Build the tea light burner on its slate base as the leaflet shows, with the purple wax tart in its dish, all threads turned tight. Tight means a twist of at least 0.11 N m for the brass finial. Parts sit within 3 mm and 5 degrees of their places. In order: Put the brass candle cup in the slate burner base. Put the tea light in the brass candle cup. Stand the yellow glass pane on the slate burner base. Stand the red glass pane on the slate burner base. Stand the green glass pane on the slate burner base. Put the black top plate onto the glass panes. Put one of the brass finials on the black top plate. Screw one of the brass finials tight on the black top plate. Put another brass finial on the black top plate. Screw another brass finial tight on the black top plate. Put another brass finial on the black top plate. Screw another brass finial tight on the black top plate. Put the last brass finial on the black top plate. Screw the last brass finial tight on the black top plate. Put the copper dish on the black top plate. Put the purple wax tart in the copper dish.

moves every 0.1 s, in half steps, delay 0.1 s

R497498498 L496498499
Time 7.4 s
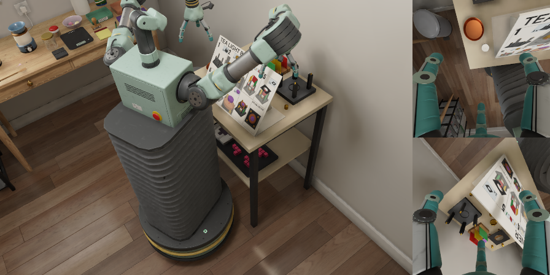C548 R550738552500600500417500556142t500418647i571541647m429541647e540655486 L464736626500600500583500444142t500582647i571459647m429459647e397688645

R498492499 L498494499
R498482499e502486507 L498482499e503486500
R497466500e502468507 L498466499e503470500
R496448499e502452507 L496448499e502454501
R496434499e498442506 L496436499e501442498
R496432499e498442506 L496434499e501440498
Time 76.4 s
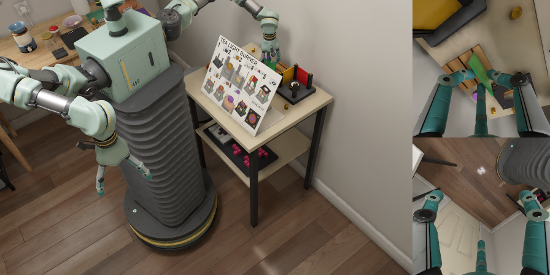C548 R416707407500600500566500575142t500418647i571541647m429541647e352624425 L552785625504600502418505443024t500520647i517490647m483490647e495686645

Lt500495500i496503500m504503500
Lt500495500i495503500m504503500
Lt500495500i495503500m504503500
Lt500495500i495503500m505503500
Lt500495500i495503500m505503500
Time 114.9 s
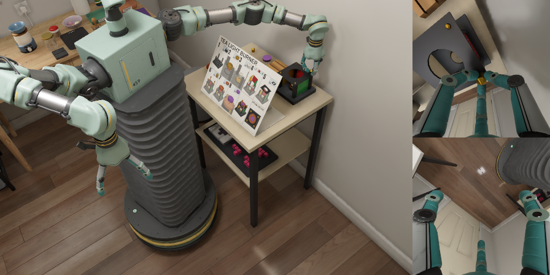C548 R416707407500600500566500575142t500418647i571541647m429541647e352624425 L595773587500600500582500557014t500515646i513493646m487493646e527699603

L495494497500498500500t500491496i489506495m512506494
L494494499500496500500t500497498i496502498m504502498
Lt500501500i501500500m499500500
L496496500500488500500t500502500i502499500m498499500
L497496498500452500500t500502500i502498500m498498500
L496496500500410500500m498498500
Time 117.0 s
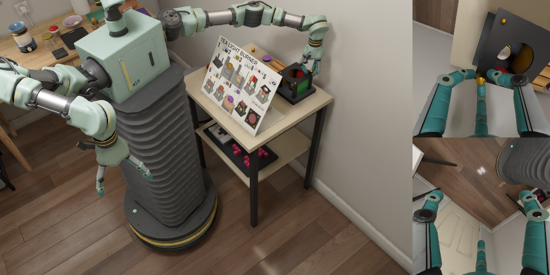C548 R416707407500600500566500575142t500418647i571541647m429541647e352624425 L595773586500600500401500511025t500521646i517490646m482490647e527702603

hold
Lt500495500i497502500m504502500
hold
Lt500495500i496502500m505502500
Lt500495500i496502500m505502500
Lt500495500i499501500m500500499
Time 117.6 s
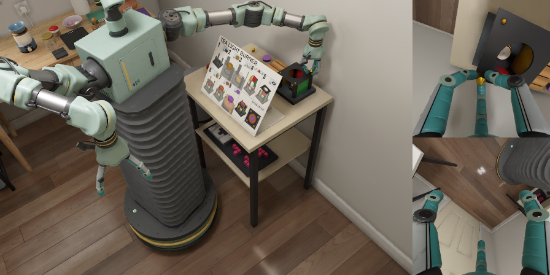C548 R416707407500600500566500575142t500418647i571541647m429541647e352624425 L595773586500600500401500511017t500515647i514492647m485492647e527702603

Lt500498498i497502498m505503497
Lt500493496i490505495m511507494
Lt500492495i488507493m514508493
L497496498500524500500i489506494m512507494
L497496498500568500500
L497494498500608500500m512506494
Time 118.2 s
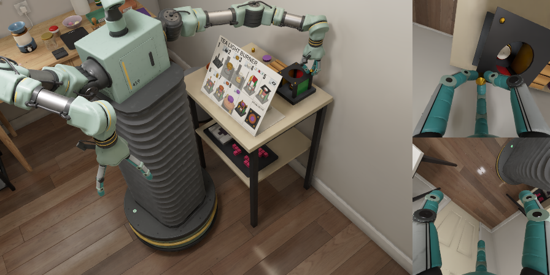C548 R416707407500600500566500575142t500418647i571541647m429541647e352624425 L595773586500600500402500517014t500514646i513493646m486493646e527702603

L496496500500630500500
L496496500501638498500t500491496m513506493
L497494498499640497500t500490495i488507493m515506492
L497494498500640500500t500489494i486508492m517507491
L497494498500640500500t500488494m517508491
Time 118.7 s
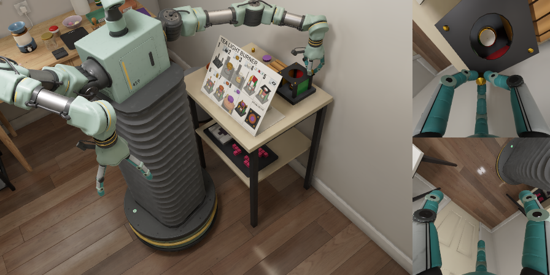C548 R416707407500600500566500575142t500418647i571541647m429541647e352624425 L595773587501600500455501589014t500514646i513493646m486493646e527701603

L495494497500642500500i486508492
L495494497500642500500
L495494497501642498500
L495494497501642498500
L495494497500616500500
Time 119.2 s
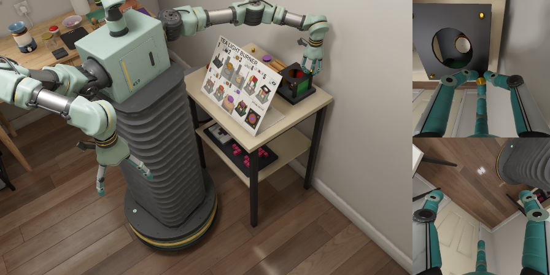C548 R416707407500600500566500575142t500418647i571541647m429541647e352624425 L595773587500600500543500590014t500514646i513493646m486494646e527700603

L495494497500574500500
hold
Lm517506491
hold
hold
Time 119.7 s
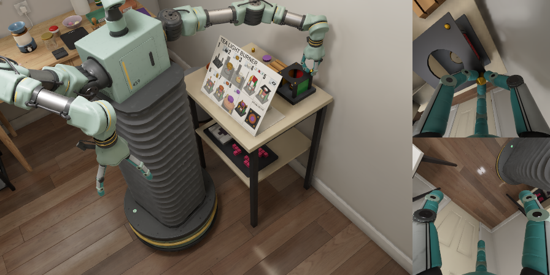C548 R416707407500600500566500575142t500418647i571541647m429541647e352624425 L596773587501600500583500556014t500514646i513493646m487493646e527699603

Lt500491496i489506494m513505494
L494494499500496500500t500497498i496502498m504502498
Lt500501500i501500500m499500500
L494496499500488500500t500502500i502499500m498499500
L494496499500452500500t500502500i502498500m497498500
L496496500500410500500t500502500i502498500
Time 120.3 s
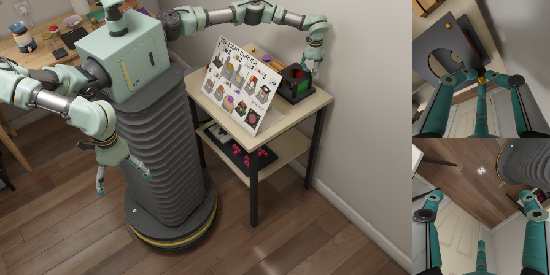C548 R416707407500600500566500575142t500418647i571541647m429541647e352624425 L595773586501600500581500558018t500517647i515493646m485493647e527699603

L497496501498378499500t500501499i501499500
L497496501498364499500
L497496501500362500500
L496496500499360502500t500501500i501499500m499499500
L496496500499360502500
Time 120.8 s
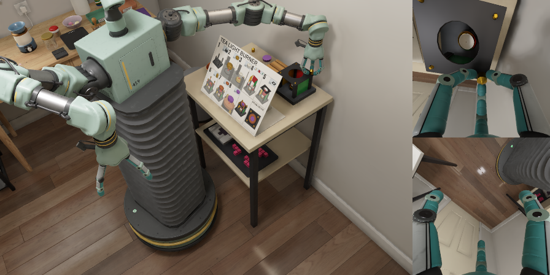C548 R416707407500600500566500575142t500418647i571541647m429541647e352624425 L595773586501600500526500597022t500519646i516492646m483491647e527700603

L496496500500360500500i501498501
L496498500500360500500t500501501m500499500
L497498501500360500500e500502493
L497496501498360499500
L497496501498368499500
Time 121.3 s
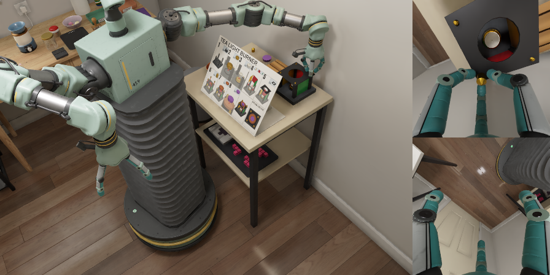C548 R416707407500600500566500575142t500418647i571541647m429541647e352624425 L595773586500600500425500567025t500521647i518490647m482490647e527701603

L496496500500406500500
L496496500500448500500
hold
hold
hold
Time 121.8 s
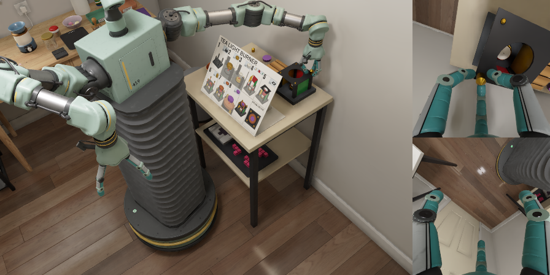C548 R416707407500600500566500575142t500418647i571541647m429541647e352624425 L595773586500600500401500512025t500521647i518489647m482490647e527702603

hold
Lt500494500i495503500m504502500
hold
Lt500494500i495503500m504502500
Lt500494500i495503500m501500500
Lt500497498i496503498m504502498
Lt500492495i490506493m511506494
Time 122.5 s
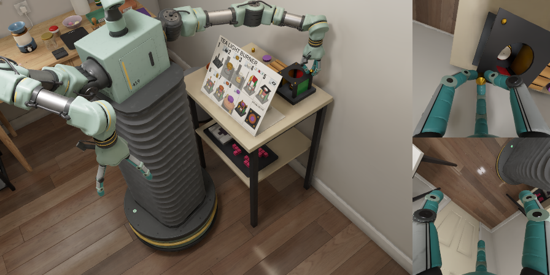C548 R416707407500600500566500575142t500418647i571541647m429541647e352624425 L595773586500600500401500511016t500514648i513492648m485491647e527702603

Lt500489493i485509490m516509491
Lt500491496i488507493m512507494
L496494500500524500500t500491496
L496494500500568500500i488507493m512507494
L496496500500608500500i487507493
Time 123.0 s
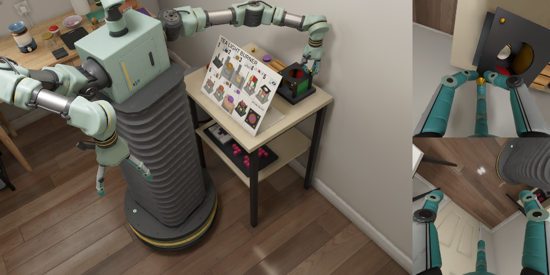C548 R416707407500600500566500575142t500418647i571541647m429541647e352624425 L595773586500600500401500513014t500514646i513492646m486492646e527702603

L496496500500630500500m513507493
L496496500501638498500t500490495i486508492m514507492
L496496500501640498500t500488494i485509491m516508491
L497494498500640500500m517508491
L497494498500640500500i485510491
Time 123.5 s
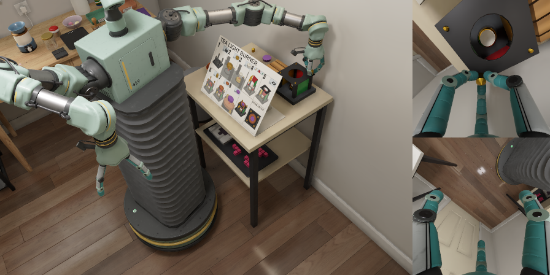C548 R416707407500600500566500575142t500418647i571541647m429541647e352624425 L595773587501600500455500589014t500514646i512492646m486493646e527701603

L497494498500642500500
L497496498501642498500
L497494498501642498500
L495494497500642500500
L495494497500616500500
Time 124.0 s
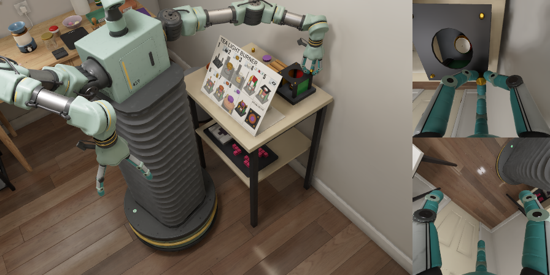C548 R416707407500600500566500575142t500418647i571541647m429541647e352624425 L595773587501600500552500586014t500514646i512493646m486493646e527700603

L495496497500574500500
hold
hold
hold
hold
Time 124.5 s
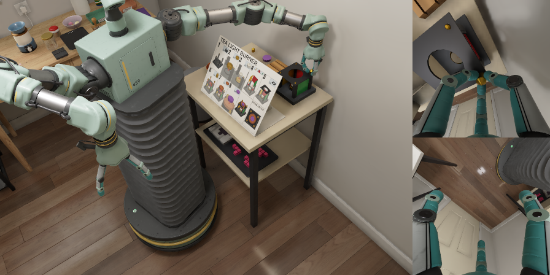C548 R416707407500600500566500575142t500418647i571541647m429541647e352624425 L595773587501600500583499556014t500514646i513493646m486493646e527699603

Lt500490495i488506493m513505493
L495494497500496500500t500497498i496502498m504502498
Lt500501500i501500500m499500500
L495496497500488500500t500502500i502499500m498499500
L497496498500452500500t500502500i502498500m497498500
L496496500498410499500t500503500i503498500m497498500
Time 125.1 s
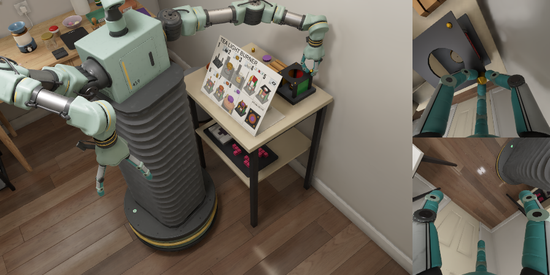C548 R416707407500600500566500575142t500418647i571541647m429541647e352624425 L595773586501600500580500560018t500517647i515493647m484492646e527699603

L496496500498378499500m498499500
L495496501499366502500
L497496501499362502500i501499500m500499500
L497496501499360502500t500501500
L497498501500360500500
